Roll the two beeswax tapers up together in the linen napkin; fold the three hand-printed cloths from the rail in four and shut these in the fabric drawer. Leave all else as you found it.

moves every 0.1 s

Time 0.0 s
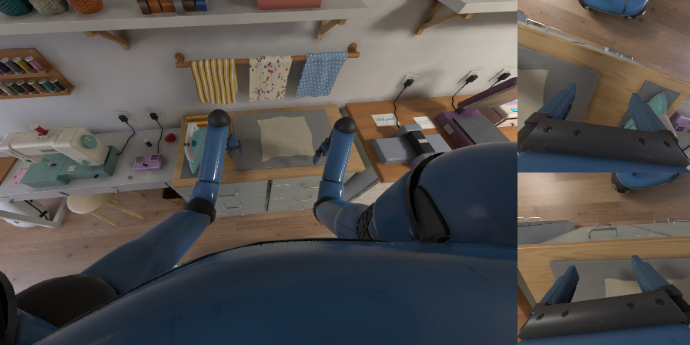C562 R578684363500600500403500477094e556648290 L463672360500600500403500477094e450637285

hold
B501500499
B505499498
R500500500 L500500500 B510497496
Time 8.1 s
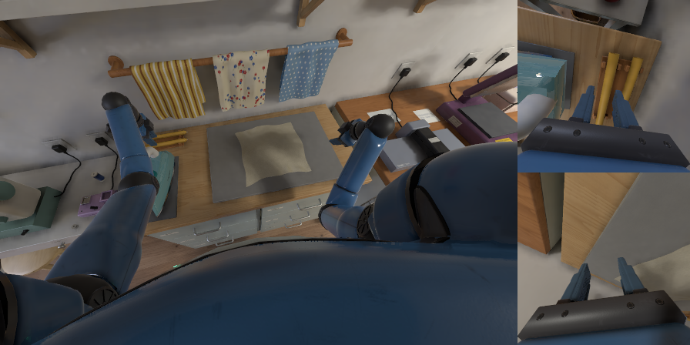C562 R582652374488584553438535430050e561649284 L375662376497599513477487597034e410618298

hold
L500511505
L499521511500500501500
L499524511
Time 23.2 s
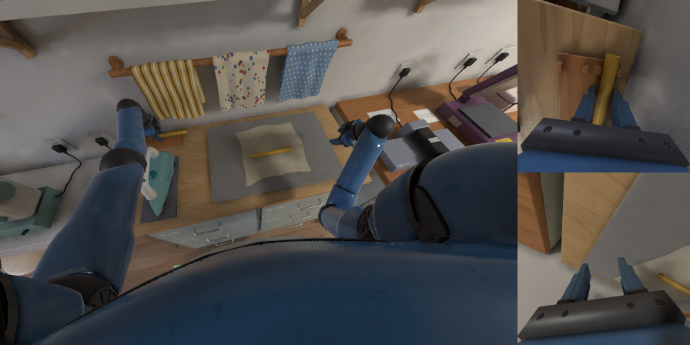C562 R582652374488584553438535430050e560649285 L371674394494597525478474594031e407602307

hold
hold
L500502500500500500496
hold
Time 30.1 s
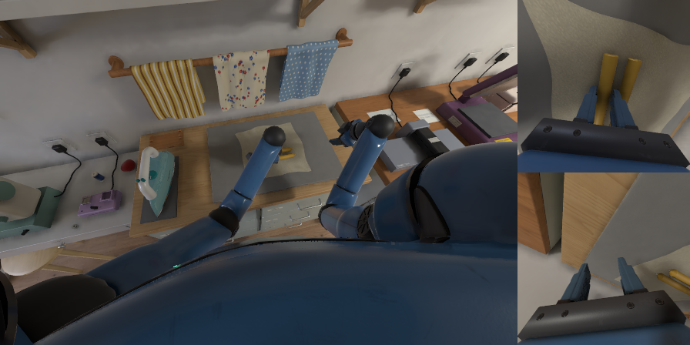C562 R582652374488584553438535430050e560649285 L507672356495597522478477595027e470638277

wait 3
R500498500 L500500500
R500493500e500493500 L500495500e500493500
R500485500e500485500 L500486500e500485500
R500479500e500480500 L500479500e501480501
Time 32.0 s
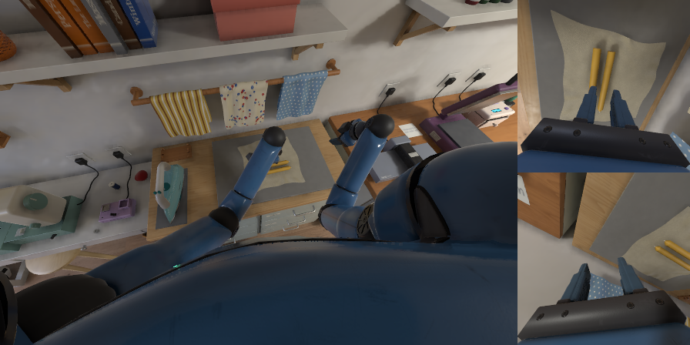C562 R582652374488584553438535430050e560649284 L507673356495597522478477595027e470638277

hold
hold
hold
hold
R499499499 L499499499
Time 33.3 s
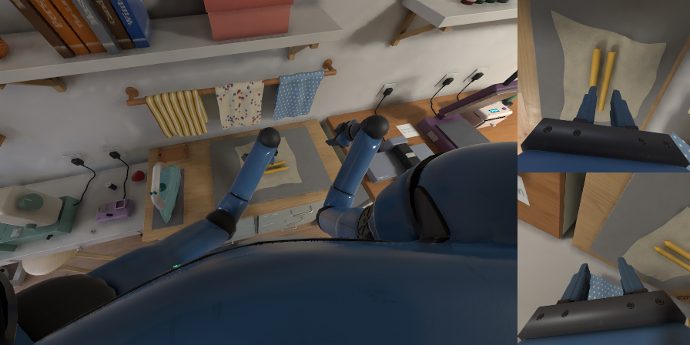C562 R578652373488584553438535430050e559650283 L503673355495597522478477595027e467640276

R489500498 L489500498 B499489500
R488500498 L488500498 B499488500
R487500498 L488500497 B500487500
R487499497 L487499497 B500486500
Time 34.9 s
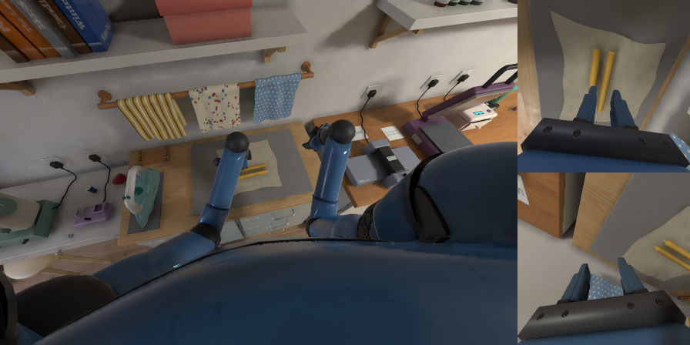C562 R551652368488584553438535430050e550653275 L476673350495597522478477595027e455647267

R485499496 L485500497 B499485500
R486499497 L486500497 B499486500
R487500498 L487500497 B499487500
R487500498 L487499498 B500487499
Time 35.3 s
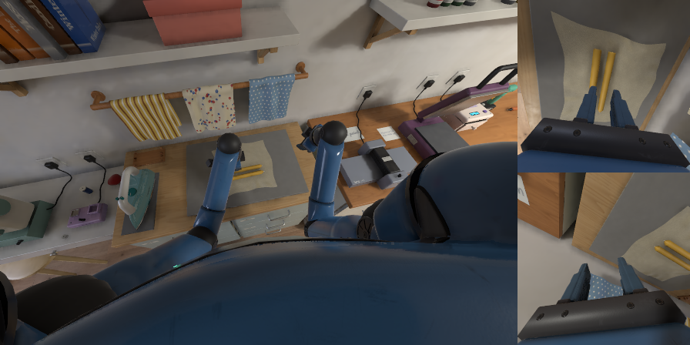C562 R544652367488584553438536430050e547653274 L469673349495597522478477595027e451648266

R488500498 L488500498 B500488500
R489500498 L489500498 B499489500
R490499498 L490500498 B499490500
R491499497 L491499498 B500491500
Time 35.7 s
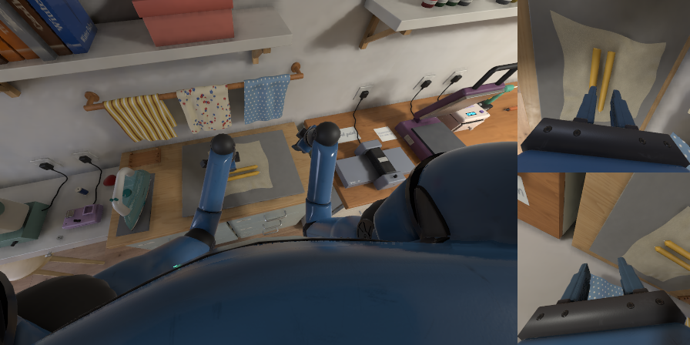C562 R540652366488584553438535430050e547653273 L465673348495597522478477595027e450649264

R492499498 L492499498 B500492500
R493500499 L493500499 B499493500
R494500499 L494500499 B499495500
R496499499 L496500499 B500496500
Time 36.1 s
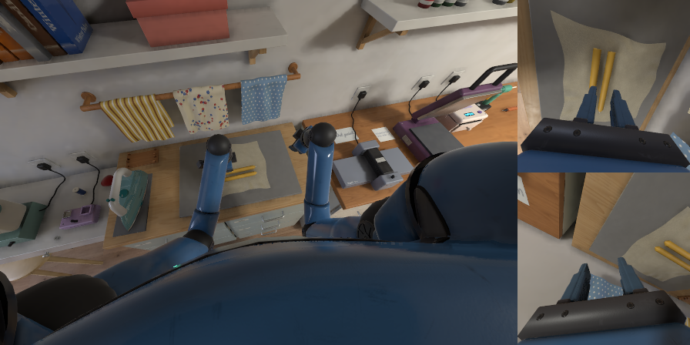C562 R537652365488584553438535430050e546654272 L462673347495597522478477595027e449649263

R497499499 L497500499 B500497500
hold
R499500500
hold
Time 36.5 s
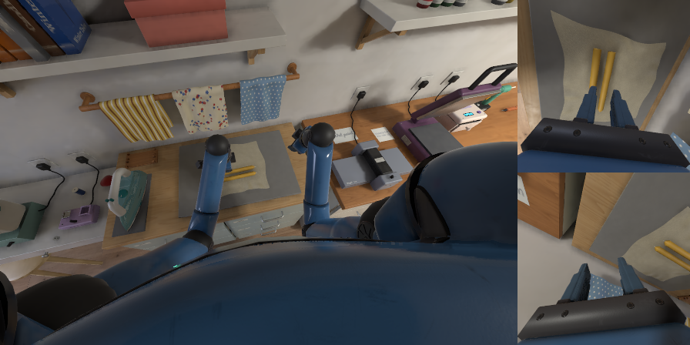C562 R536652365488584553438535430050e546654272 L461673347495597522478477595027e448649263

hold
hold
hold
R493505496499497498503 L499502497500500500525
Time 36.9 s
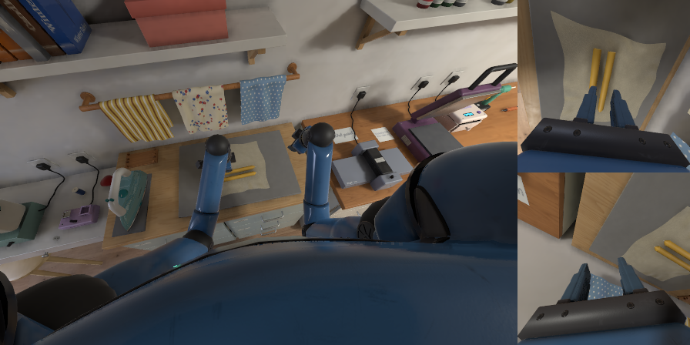C562 R536652365488584553438535430050e546654273 L461673347495597522478477595027e448649263

R485512492497494496500 L497505493499500500500
R478517488496491495500 L494508490498500500500
R474520485496489494500 L493510489498500499500
R471523484495488493500 L494511488498500499500
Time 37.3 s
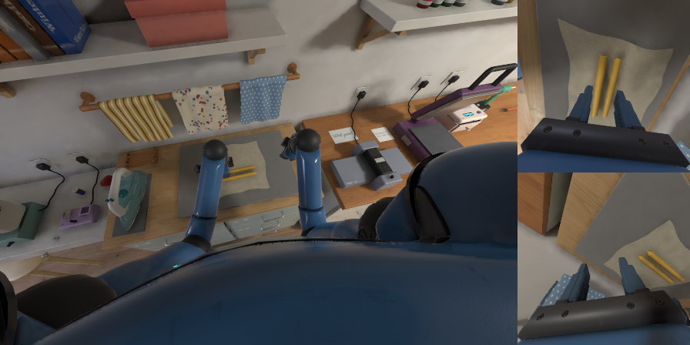C562 R525660360488588546453536419053e545654269 L458677343496598520477480595047e447650260

R471524483494487493500 L495512487498500500500
R472525483494487493500 L495513487498500500500
R474525483494487492500 L495514487497500499500
R474524483494486492500 L496513488497500499500
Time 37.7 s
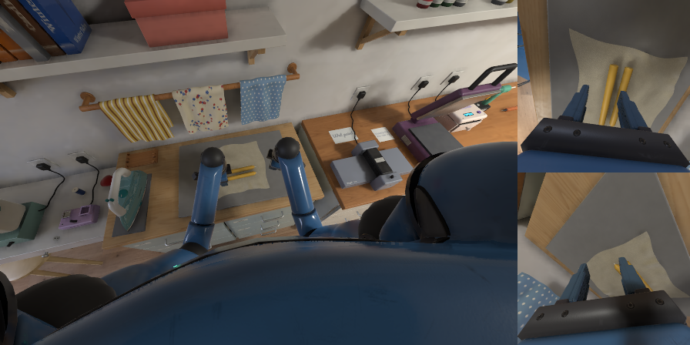C562 R513672352491593536475532409053e543654266 L456683337496599516477484596052e445652254

R475524484494486493500 L496514488498500500500
R477523484493487494500 L497514489497500500500
R477522483493487495500 L498515488496500499500
R477521482492486495500 L499515488496500499500
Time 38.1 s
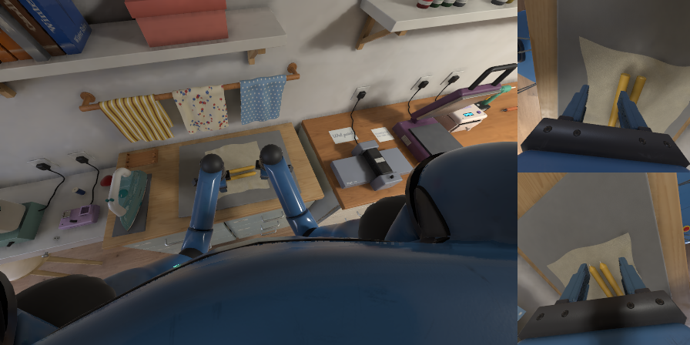C562 R503681346494596526494525403053e542654265 L455689333497599512477488597052e445653250

R479521482491486496500 L499516488496500499500
R481521484491487496500 L499516489495500499500
R484523486492487496500 L499516491495500499500
R488524489493490497500 L500515495497500499500
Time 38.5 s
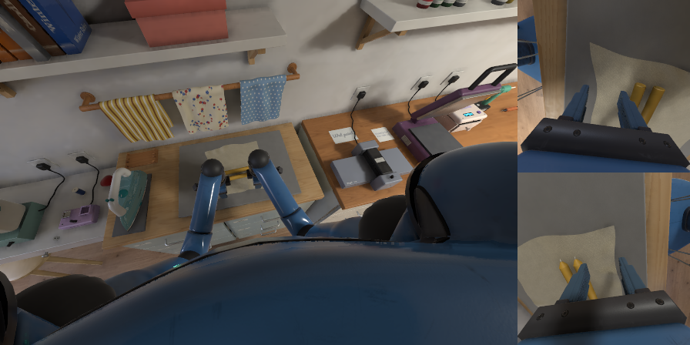C562 R495691339497599512516512402053e539654268 L455696328498600505477495597052e444654248

R492524493494493497500 L500513497
R496521496495496498500 L500510498
R499517497497499500500 L500507500
R500509499 L500504500
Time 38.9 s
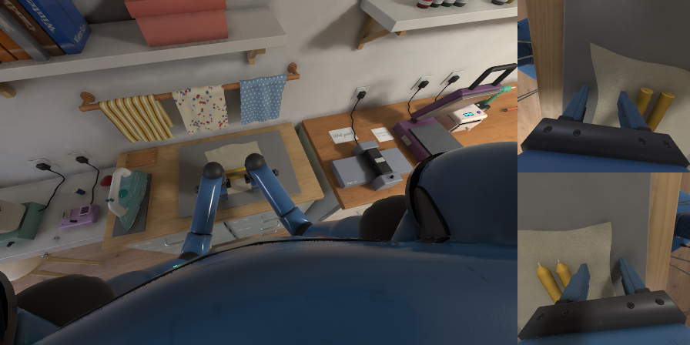C562 R493701336499600504523504403053e538654269 L455701327499600504477496597052e444654246

hold
R500499500500500500500
hold
R500500500
R500502500 L500502500
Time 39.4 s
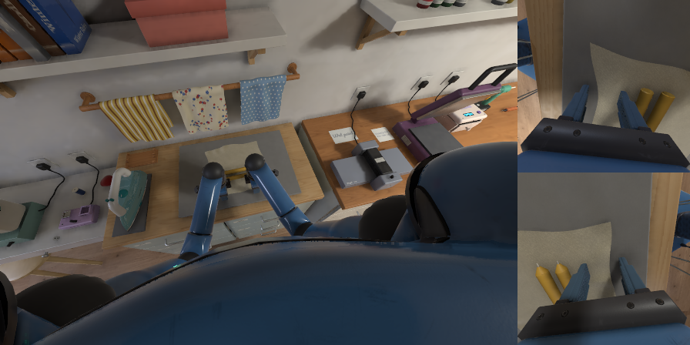C562 R493701336499600504523504403053e538654269 L455701327499600504477496597052e444654246

R500503500 L500503500
R500503500 L500503500
R500504500 L500502500
R500504500
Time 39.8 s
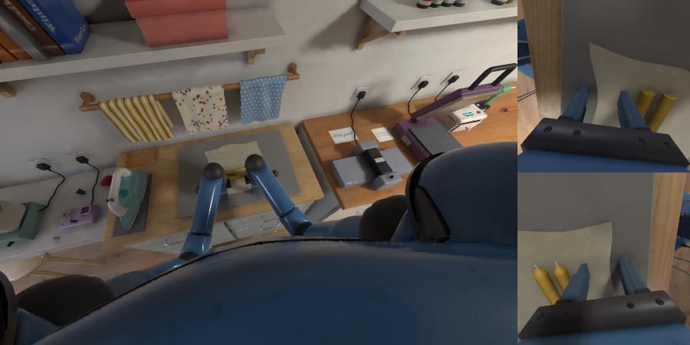C562 R492702337499600504523504403053e538654269 L455702327499600504477496597052e444654247

R500504500 L500502500
hold
R500503500 L500502500499500500500
hold
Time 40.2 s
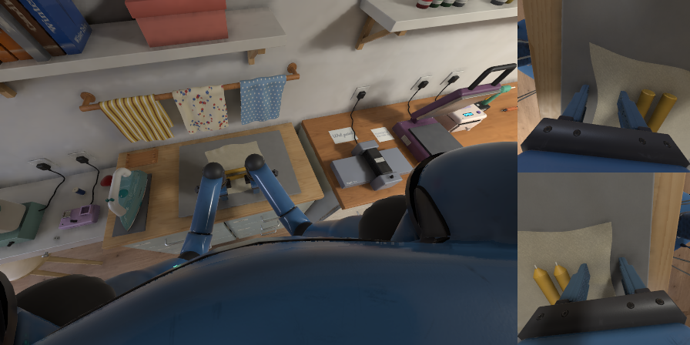C562 R492702337499600503523503403053e538654270 L455702327499600503477497597052e444654247

hold
R500503500500500500493 L500502500501500500493
R500502500
L500502500500500500500
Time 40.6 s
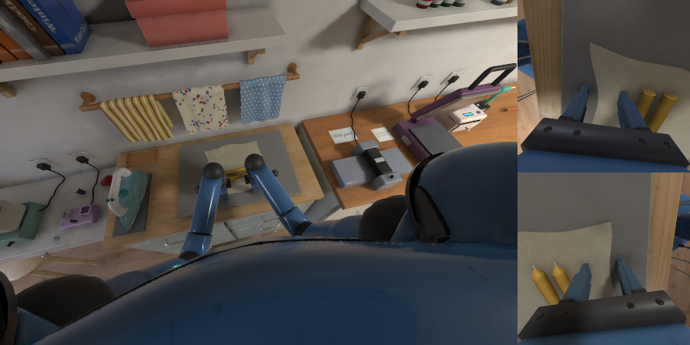C562 R492703337500600503523503403046e538654270 L455702327499600503477497597046e444654247

R500502502502500501493 L500502500
R500502501 L500502502501500500493
R500502502500500500493
R500502502500500500500 L499502503501500500493
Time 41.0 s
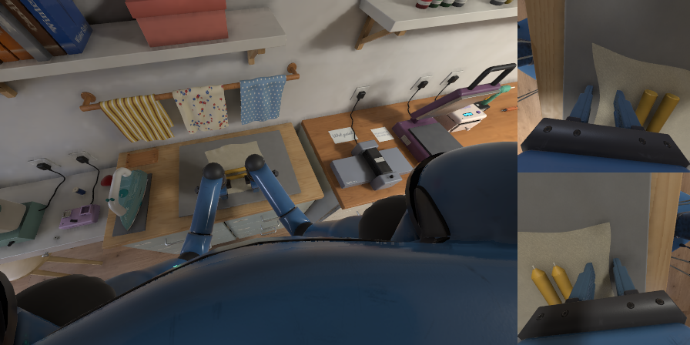C561 R493703337499600503523503403034e538654270 L455703327499600503477497597033e444654247

R499502503501500500493
L499502503500500500493
R500502501500500500493
R500502501 L500502501500500500493
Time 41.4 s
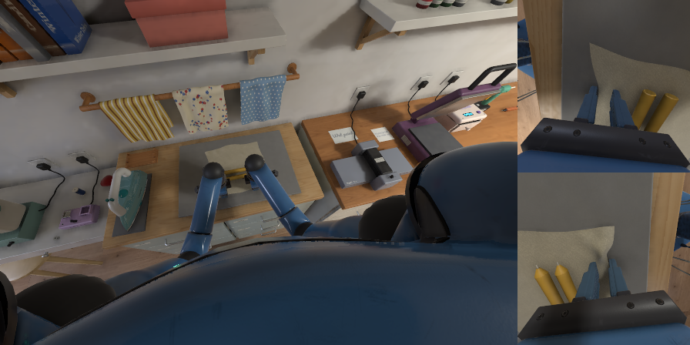C562 R492703336499600503523503403021e538654269 L454703328500600503477497597020e444654247

R500502501500500500493
R500503500 L500502499500500500493
R500503500500500500494
L500503500500500500495
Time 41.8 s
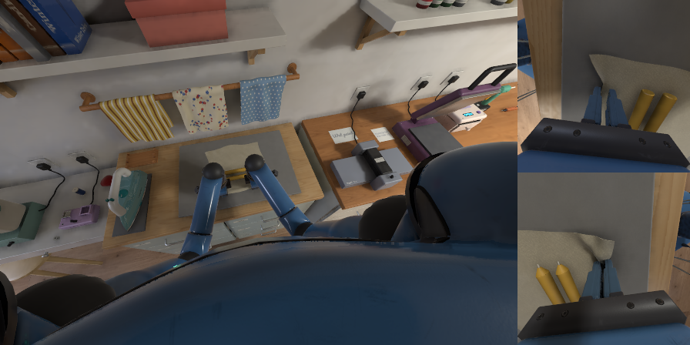C562 R492703337499600504523504403008e538654270 L455702328499600504477496597011e444654247

R501503499499500500497
L500502500500500500496
R501503500500500500497
L500503500499500500497
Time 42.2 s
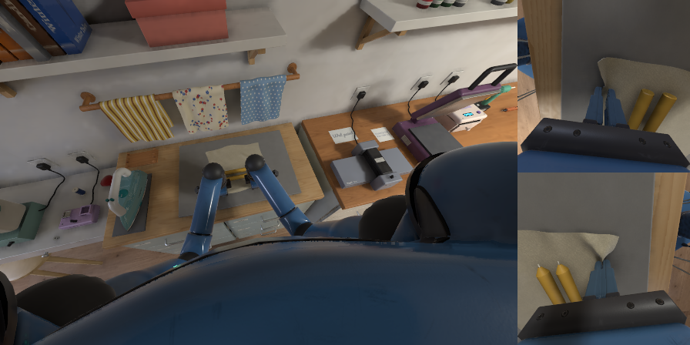C562 R492702337499600504523504403002e538654269 L455702327500600504477496597010e444654247

R501504499
R501504499499500499504
L500502500
R501503500
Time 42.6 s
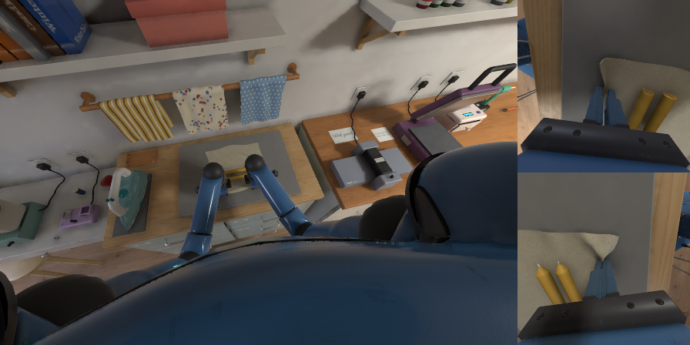C562 R492702337499600504523504403002e538654269 L455702328500600504477496597010e444654247

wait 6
R501502499
hold
hold
hold
hold
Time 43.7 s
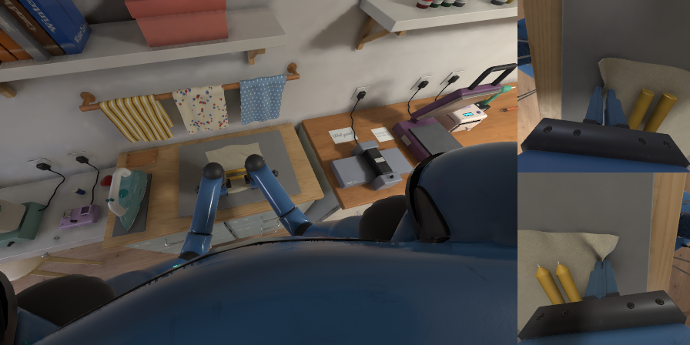C562 R492702337499600504523504403002e538654269 L455702327500600503477497597010e444654247

R501500500 L499500500
R501497501 L499497501
R500493503 L499493502500500501497
R500490503 L499491502500500501497
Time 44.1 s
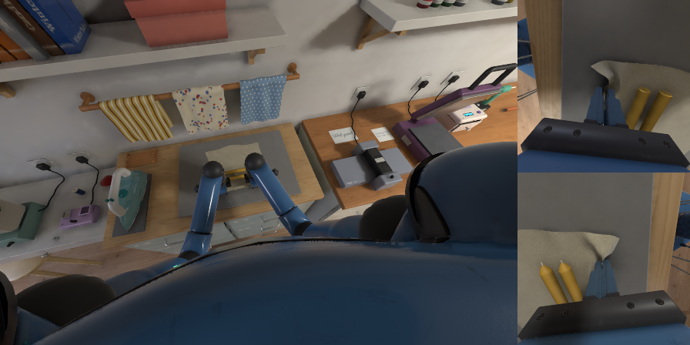C562 R492700337499600503523503403002e538654269 L455700328499600504477496597009e444654247

R501491502 L499492501
R501494501 L499494501500500501497
hold
hold
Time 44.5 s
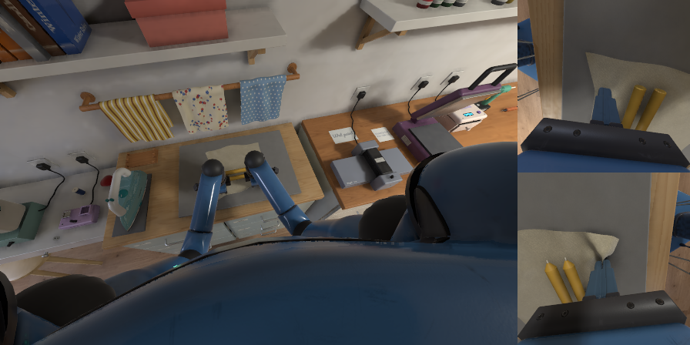C562 R493698337499600503523504403002e537653270 L454698328498600504477496597000e444653248

hold
L500500502499500500540
L499500503499500499540
L499501504498500499540
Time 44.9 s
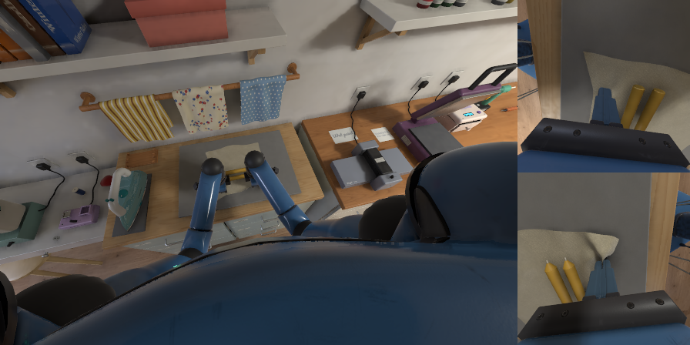C562 R492698337499600503523504403002e537653270 L454698329499600503477497597000e444653249

L499503504498500499540
L499505503498500499540
L500506502499500500528
L500505501500500500500
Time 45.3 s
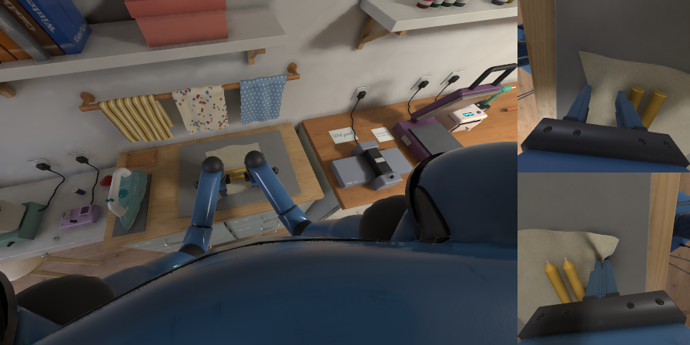C562 R493698337499600503523503403002e537653270 L454701330500600500477500597045e444653252

L500503501
L500502500
hold
hold
hold
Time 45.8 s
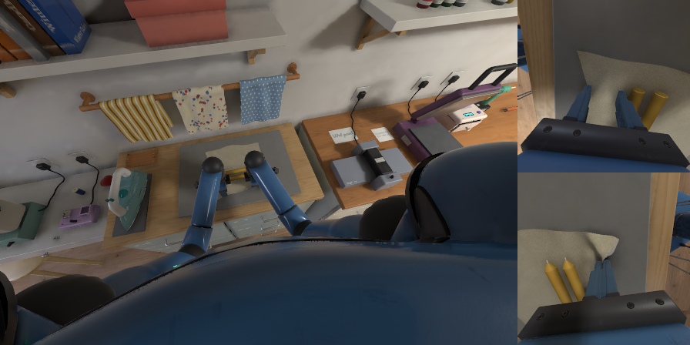C562 R493698337499600503523503403002e537653270 L454701331500600500477500597045e444653252

L500501500
L500503500
L500503500
L500502500
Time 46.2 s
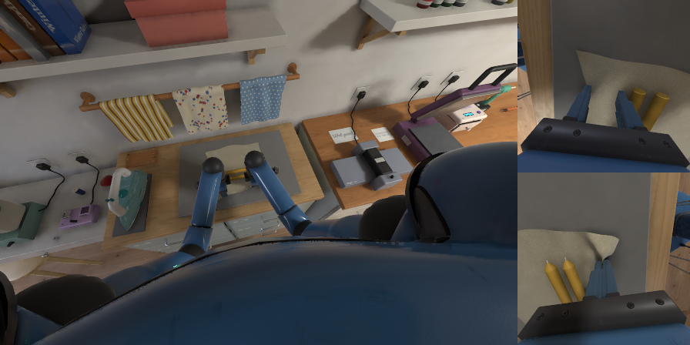C562 R492698337499600503523504403002e537653270 L454702331500600500477500597045e444653252

L500502500
hold
hold
L500503500
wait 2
L500503500500500500493
hold
L500502499
L500502499500500500504
L500503500
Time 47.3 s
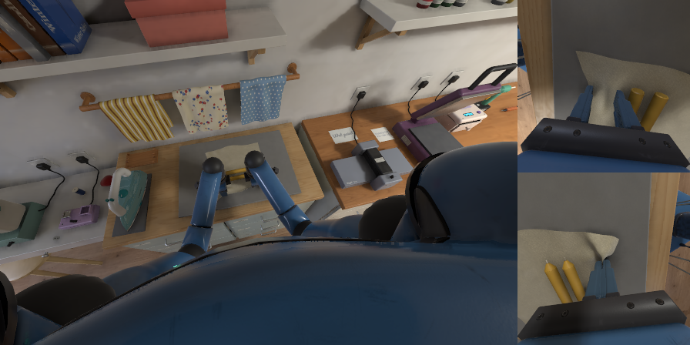C562 R492698337499600503523504403002e537653270 L454702331500600500477500597038e444653252

L500503500500500500493
hold
L500502500
L500502500500500500504
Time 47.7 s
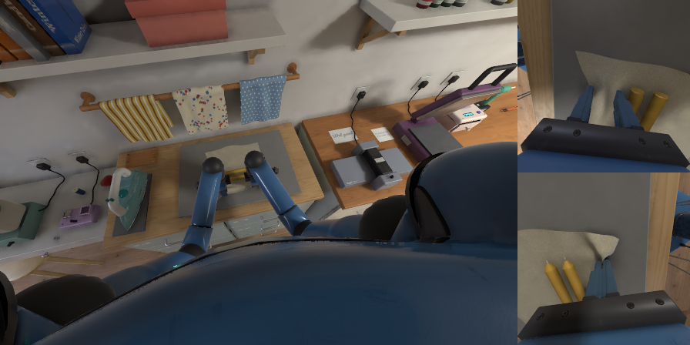C562 R492698338499600504523504403002e537653271 L454702331500600500477500597032e444653252

L500503500500500500493
hold
L499502499500500500493
L499502499500500500504
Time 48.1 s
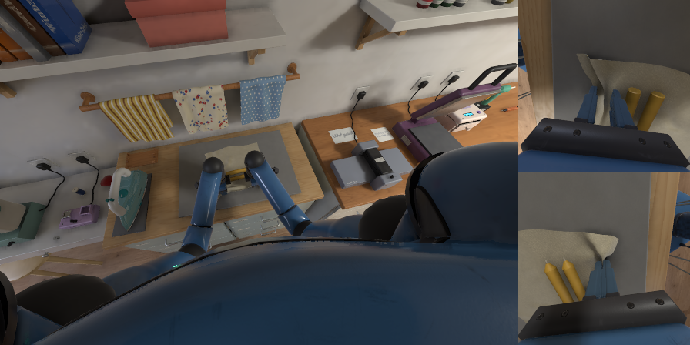C562 R492698338499600504523504403002e537653271 L454702331500600500477500597024e444653252

L500503500500500500493
hold
hold
hold
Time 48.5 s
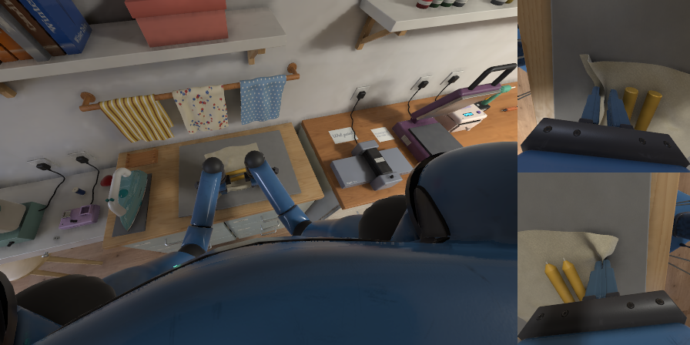C562 R492698338499600504523504403002e537653271 L454702331500600500477500597018e444653252

L500502500500500500493
hold
L499503500500500500496
hold
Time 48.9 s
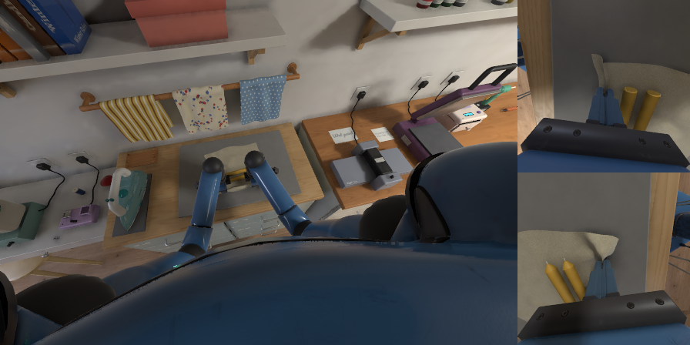C562 R492698338499600503523504403002e537653271 L454702331500600500477500597005e444653252

L500503499500500500497
hold
L500502499
L500503499
hold
L500503499500500500504
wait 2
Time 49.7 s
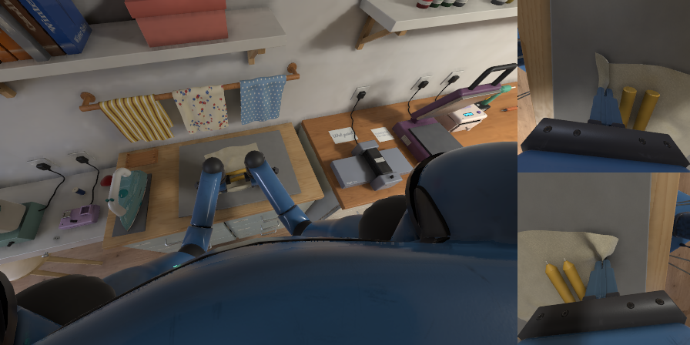C562 R492698337499600503523504403002e537653270 L454702331500600500477500597002e444653252

hold
L500502499
hold
L500503499
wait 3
R499496502 L500501500
R499493504499500500500 L500498500
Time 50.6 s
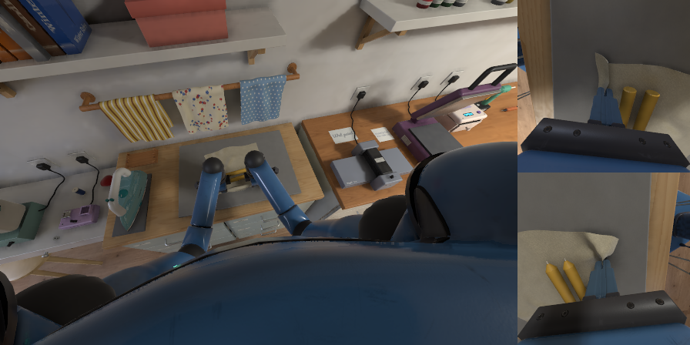C562 R492698338499600504523504403002e537653271 L454702331500600500477500597002e444653252

R498491505498500500500 L499495502
R498490506498500499500 L499493503
R497491509498500499500 L499492504
R497494510 L499491505
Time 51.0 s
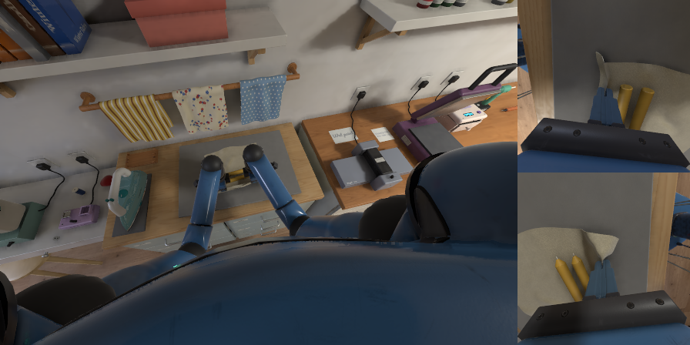C562 R491694341500600501523501403002e534652275 L454700332500600500477500597002e444652253

R497496512 L499491506
R497497514 L499492507
R496497515 L498494508
R496499514 L498497508
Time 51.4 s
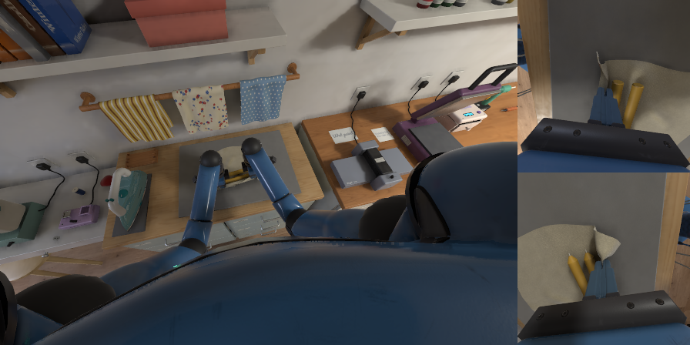C562 R490692347500600500523500403002e531650281 L453696335500600500477500597002e444651257

R497500515 L498498508
R497500515 L498499508
R497502514 L498500509
R497503513 L498500510
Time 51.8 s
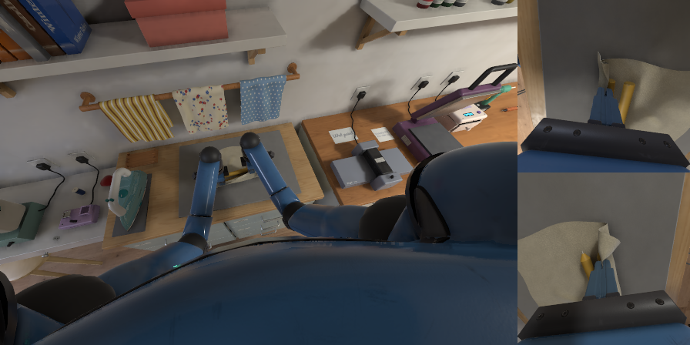C562 R488693353500600500523500403002e529648286 L452696339500600500477500597002e444650261

R497504512 L498500509
R497504511 L498500508
R498503507 L498499506
R499502505 L499500504
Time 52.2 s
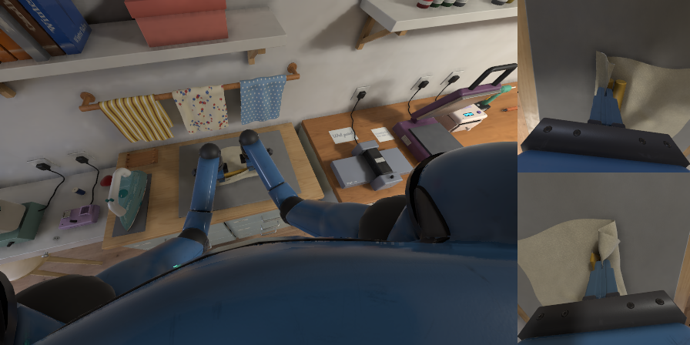C562 R487695358500600500523500403002e527647289 L451696343500600500477500597002e444649264

hold
hold
R500500500
R500500500
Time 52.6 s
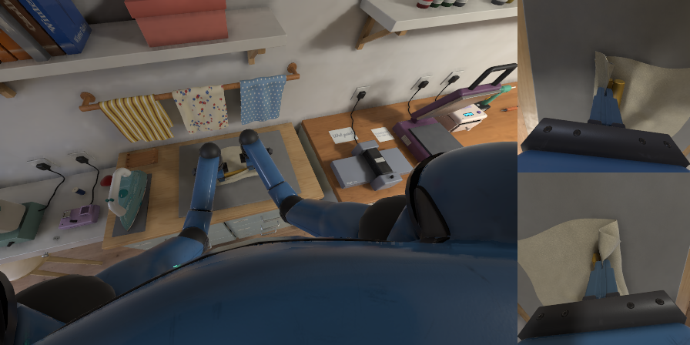C562 R487695359500600500523500403002e527646290 L451696343500600500477500597002e444649264

L500499500499500500540
L499499503499500500540
L499499506500500500540
L498498508500500500540
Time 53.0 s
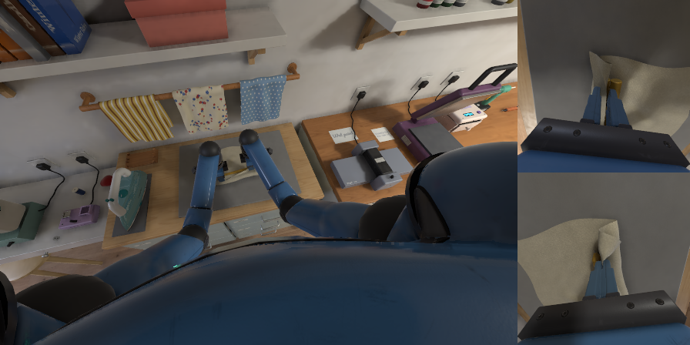C562 R487695359500600500523500403002e527646290 L451696345500600499477501597022e444648266

L498497510500500500540
L498497511500500500527
L497497511
L498498508
